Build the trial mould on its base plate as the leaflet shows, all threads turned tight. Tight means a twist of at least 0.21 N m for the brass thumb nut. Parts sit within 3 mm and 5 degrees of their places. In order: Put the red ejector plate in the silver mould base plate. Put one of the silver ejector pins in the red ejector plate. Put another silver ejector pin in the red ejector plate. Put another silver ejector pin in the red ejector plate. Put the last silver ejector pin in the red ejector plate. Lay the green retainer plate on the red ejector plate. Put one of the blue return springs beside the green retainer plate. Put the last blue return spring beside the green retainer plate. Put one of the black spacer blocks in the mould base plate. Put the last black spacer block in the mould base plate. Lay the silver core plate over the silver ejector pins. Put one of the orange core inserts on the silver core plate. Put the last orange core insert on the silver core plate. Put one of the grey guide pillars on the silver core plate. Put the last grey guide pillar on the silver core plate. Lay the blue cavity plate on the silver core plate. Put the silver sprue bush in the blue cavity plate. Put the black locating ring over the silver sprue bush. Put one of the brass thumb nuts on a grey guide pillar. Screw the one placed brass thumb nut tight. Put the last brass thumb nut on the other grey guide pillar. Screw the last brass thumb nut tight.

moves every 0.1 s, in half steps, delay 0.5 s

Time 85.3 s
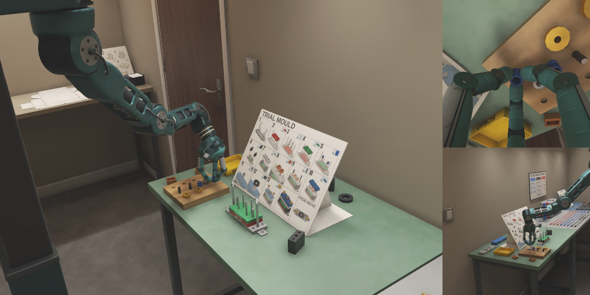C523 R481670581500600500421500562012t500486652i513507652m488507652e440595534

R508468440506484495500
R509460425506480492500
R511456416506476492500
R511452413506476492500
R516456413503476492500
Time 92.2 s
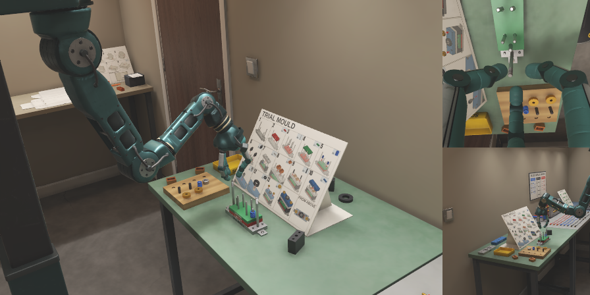C523 R492650549501600499400501505028t500478652i519511652m481511652e435615502

R442526576501506501500
R449530566501506501500
R463534549
R476536530
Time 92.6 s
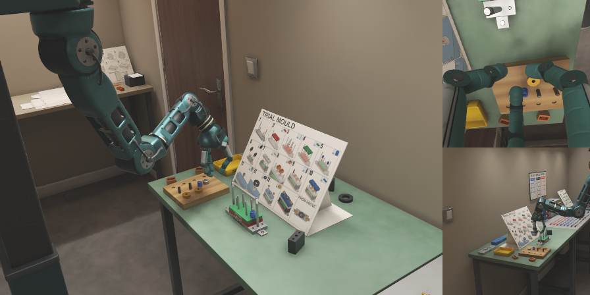C523 R480654565500600499400501510028t500478652i519511652m480511652e431612511

R488532513
R496524504
R500514500501502499500
hold
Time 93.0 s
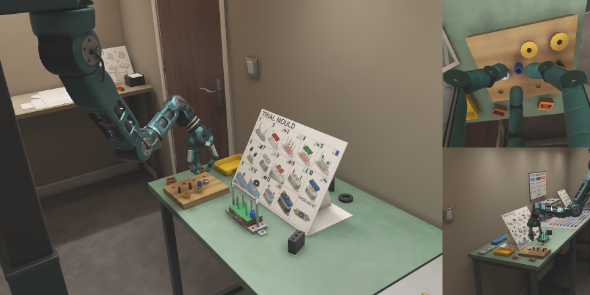C523 R468662580500600499401500514028t500478652i519511652m480511652e429608520

R500500500500500500500
hold
hold
R500506500
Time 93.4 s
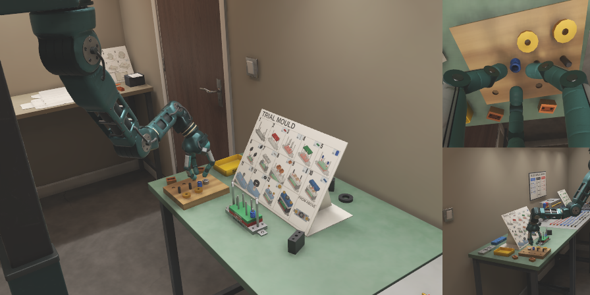C523 R467666581500600500401500515028t500478652i519511652m480511652e429608522

R501512501501500501500
R501520501
R501524501
R501524501
R501522501
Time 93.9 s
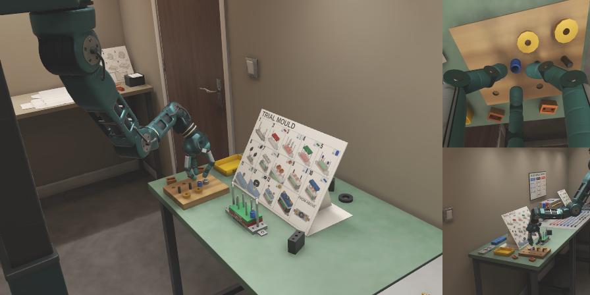C523 R467667582500600500401500515028t500478652i519511652m480511652e429608522

R500516500
R500510500
R500506500
hold
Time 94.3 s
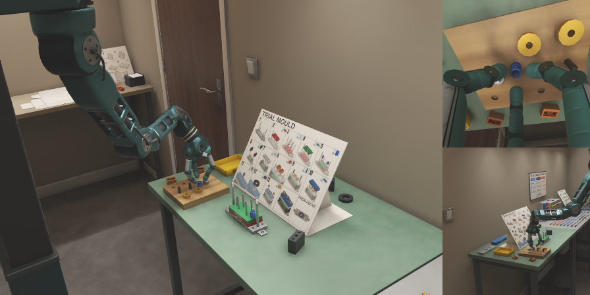C523 R467671582500600500401500515028t500478652i519511652m480511652e429607522

hold
Rt500503500i497498500m503498500
Rt500504500i496498500m504498500
Ri496498500m504498500
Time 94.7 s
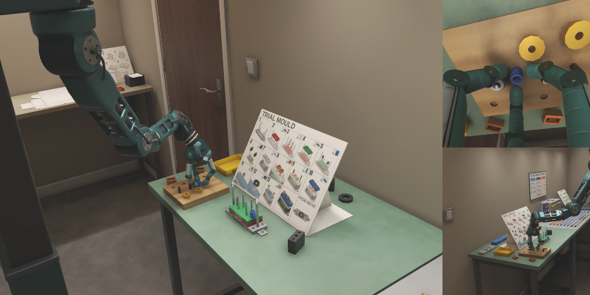C523 R468674582500600500401500515028t500478652i519511652m480511652e429607523

Rt500504500i496498500m504497500
Rt500504500i496498500m504498500
Rt500504500i496498500m504497500
Rt500504500i496497500m505497500
Rt500501499i497498498m503498498
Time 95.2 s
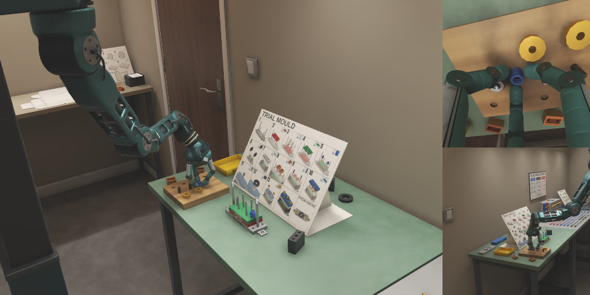C523 R468674582500600500401500515021t500482652i516509652m484509652e429607523

Rt500504498i493496496m507496496
Rt500508496i489494493m511494493
R500498500t500508496
R500494500
R500488500
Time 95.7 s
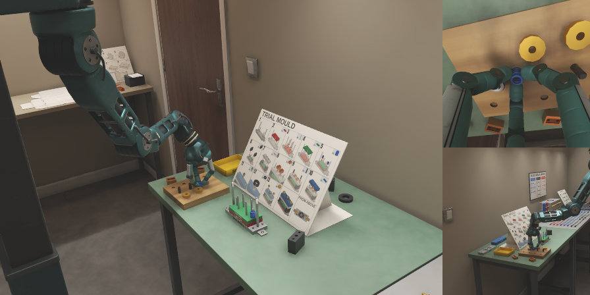C523 R468674582500600500401500515014t500485653i513508653m487508654e429607523

R500482500
R500480500
R500484500
R500488500
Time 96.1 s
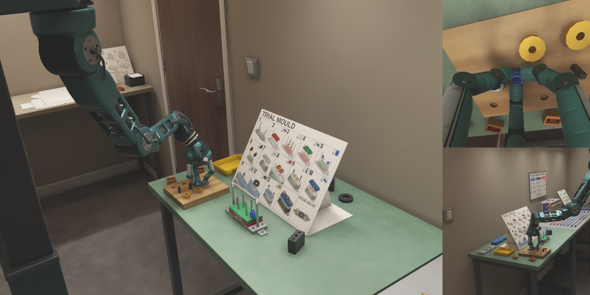C523 R468674582500600500401500515012t500486652i513507652m488507652e429607522

hold
hold
R500490500500504500500
R500480500500508500500
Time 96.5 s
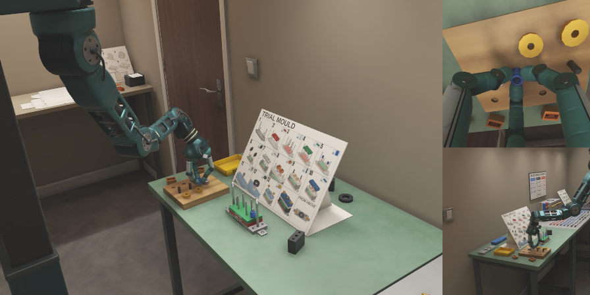C523 R468671582500600500401500515012t500486652i513507652m488507652e429607522

R500476500500508500500
R500478500500508500500
R500486500
hold
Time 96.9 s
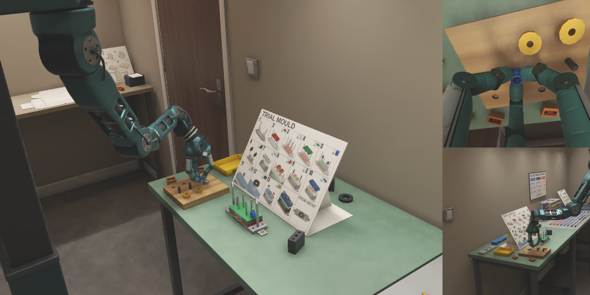C523 R467669582500600500401500515012t500486652i513507652m488507652e429607522

hold
hold
B496500495
B486500481
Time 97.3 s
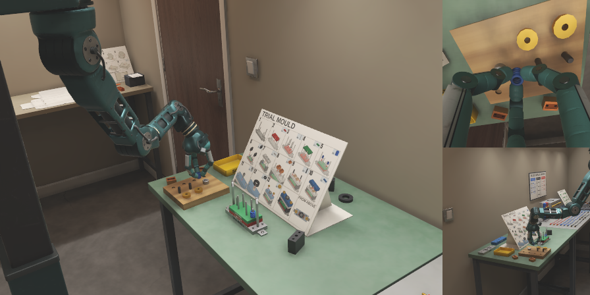C523 R468665582500600501402500521012t500486652i513507652m488507652e429607523

B475501466
R496496493 B472501460
B478501470
hold
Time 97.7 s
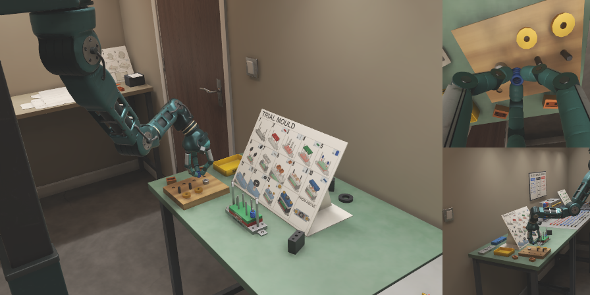C523 R468665582500600500402500521012t500486652i513507652m488507652e429607523

R505504507
hold
hold
hold
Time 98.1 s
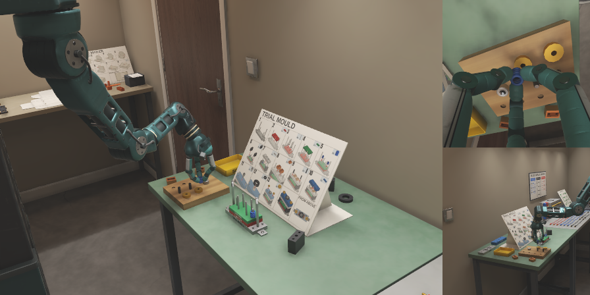C523 R469664568500600501405500531012t500486652i513507652m488507652e426607514

hold
hold
hold
hold
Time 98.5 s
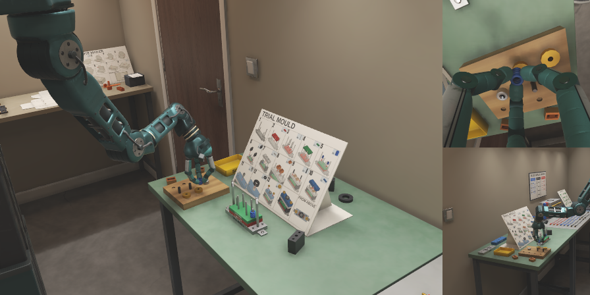C523 R471665569499600500405499531012t500486652i513507652m488507652e425607514

hold
R512492490500508500500
R524480476500516500500
R538470464500526500500
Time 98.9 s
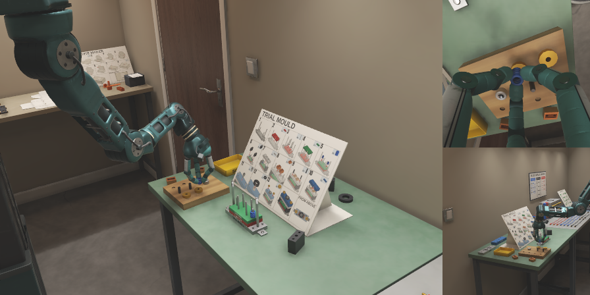C523 R469664568500600501405500531012t500486652i513507652m488507652e425607514

R551464459500532500500
R559462456500536500500i490493494m510495495
R559462456499536499500
R557462455497536500500
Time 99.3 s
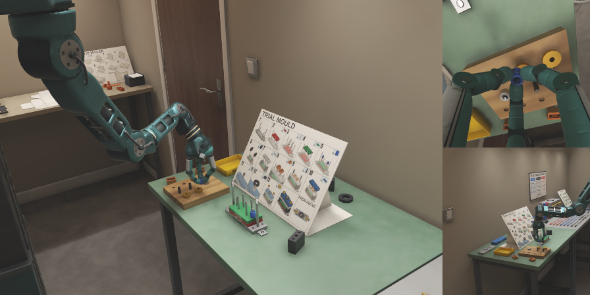C523 R472663566500600500407500536012t500486652i513507652m488507652e427607513

R556462454500536500500
R554462452500536500500
R552466455499534499500i490493494m510495495
R546482464499530499500i490493494m510495495
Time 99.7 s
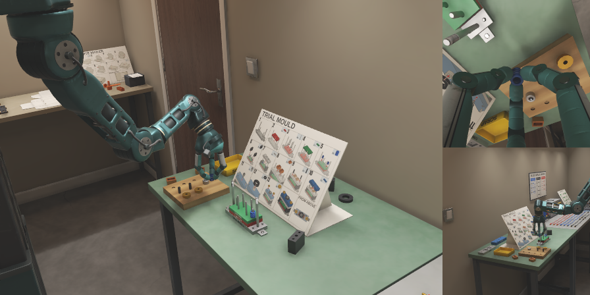C523 R485654556500600500421500562012t500486652i513507652m488507652e433605512

R537502471499524501500i490493494m510495495
R522530482499514501500i490493494m510495495
R511552491499506499500i490493494m510496495
R504564496i490493494m510496495
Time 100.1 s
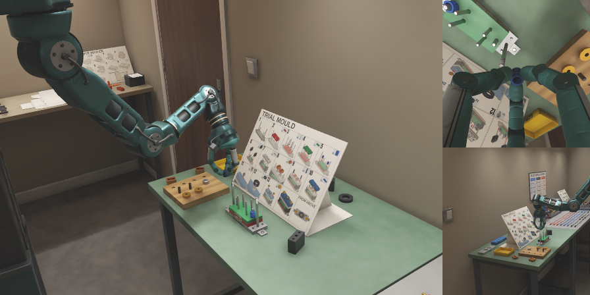C523 R497646546501600500440500580012t500486652i513507652m488507652e441602512

R501566499i490493494m510496495
R500552500i490493494m510496495
R500532500i490493494m510496495
R499514501i490492494m510496495
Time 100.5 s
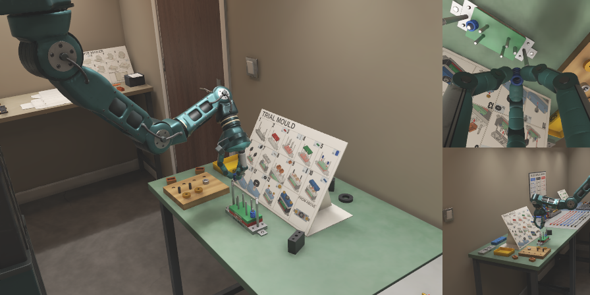C523 R501652542500600500448500585012t500486652i513507652m488507652e445600511

Ri490492494m510496495
Ri490492494m510496495
R500500500500502500500i490492494m510496495
Ri490492494m510496495
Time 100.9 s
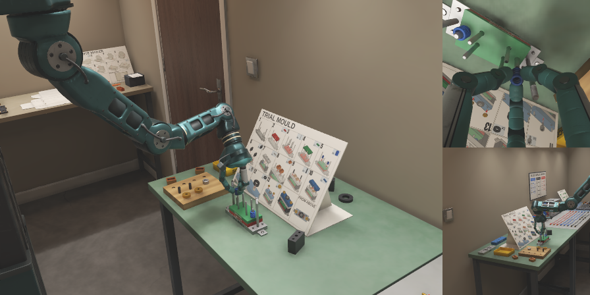C523 R501663542500600499448501585012t500486652i513507652m488507652e445600511

Ri490492494m510496495
Ri490492494m510496495
R498500496i490492494m510496495
R498502496501500501500i490492494m510496495
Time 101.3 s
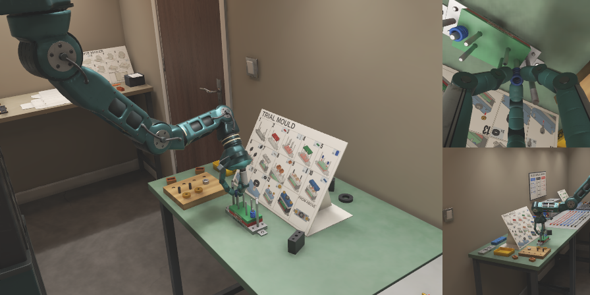C523 R501664542500600500448501586012t500486652i513507652m488507652e445600511

R498506496i490492494m510496495
R500510497i490492494m510496495
R500512500i490492494m510496495
R500510500i490492494m510496495
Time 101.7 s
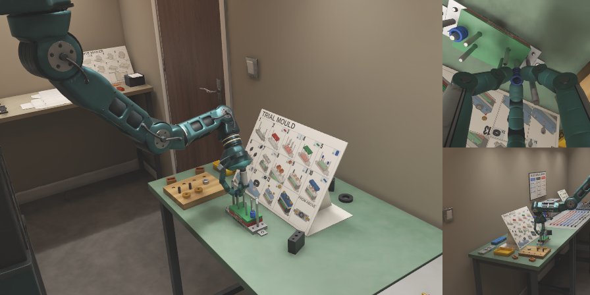C523 R501664542500600500449501586012t500486652i513507652m488507652e445600511

R500510500i490492494m510496495
R500510500i490492494m510496495
R500510500i490492494m510496495
R500510500i490492494m510496495
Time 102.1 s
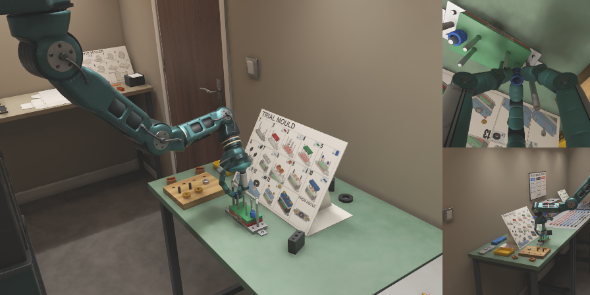C523 R501666541500600500449500586012t500486652i513507652m488507652e445600510

R500510500i490492494m509496495
R500510500i490492494m509496495
R500510500i490492494m509496495
R500510500i490492494m509496496
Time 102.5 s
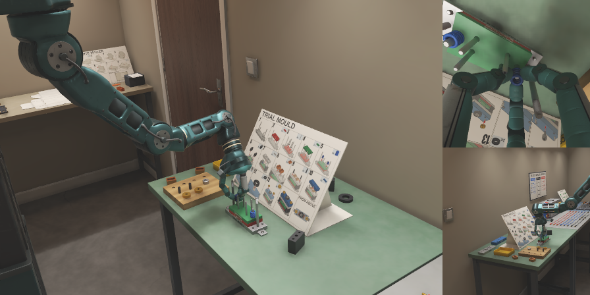C523 R501668541500600500449500586012t500486652i513507652m488507652e446600511

R500510500i490492494m509496496
R501508501i490492494m509496496
Ri490492494m510496495
R500504500i490492494m510496495
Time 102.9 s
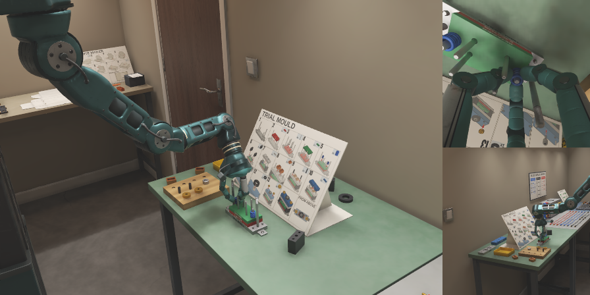C523 R501670541500600500449500586012t500486652i513507652m488507652e446600511

Ri490492494m509496495
Rt501507497i490492494m509496495
R501500501t501507497i490492494m509496496
Rt501507497i490492494m509496496
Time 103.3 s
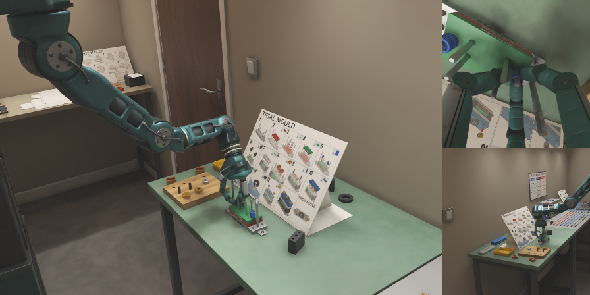C523 R501672541500600500449500586012t500486651i513507652m488507652e446599511

Rt501507497i490492494m509496496
Ri490492494m509496495
Ri490492494m509496495
Ri490492494m509496495
Ri490492494m509497496
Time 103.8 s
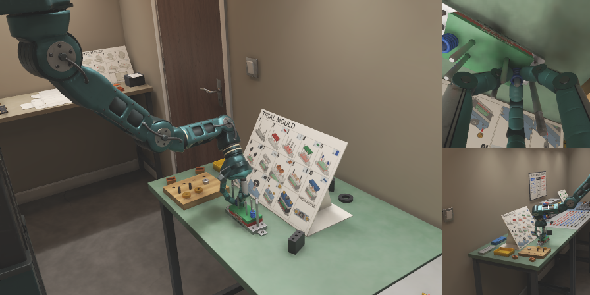C523 R501672541500600500449500586012t500486652i513507652m488507652e447599511

Ri490492494m509497496
Ri491492494m508497496
Rt500503498i495496497m504498498
Rt500499500i500500501m500500499
Ri501500500m499500500
R500500500t500498500i501501500m499501500
Rt500498500i501501499m498501500
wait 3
R500490500
